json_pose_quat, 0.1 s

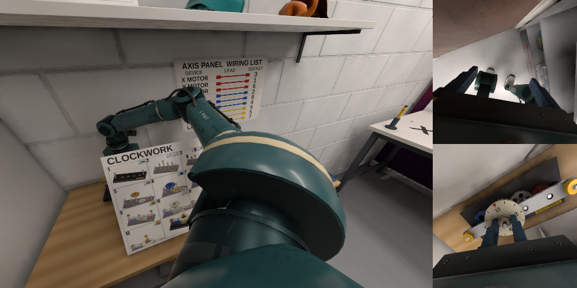R 535 -410 864, 0 -1 -100, -91 -41 0, 26. L 292 112 665, 10 -6 -99, 13 -99 7, 110. Base. Head -72 34. Camera 56 -84 1311, 25 -79 -57, -95 -31 0
{"right": {"position": [0.535, -0.410, 0.864], "rotation": [0.003, 0.839, -0.544, 0.003], "gripper": 0.026}, "left": {"position": [0.292, 0.112, 0.665], "rotation": [0.031, 0.996, 0.068, 0.050], "gripper": 0.110}, "base": [0.000, 0.000, 0.000], "head": [-1.260, 0.601]}

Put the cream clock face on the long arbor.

{"right": {"position": [0.535, -0.410, 0.862], "rotation": [0.003, 0.837, -0.547, 0.003], "gripper": 0.001}, "head": [-1.258, 0.601]}
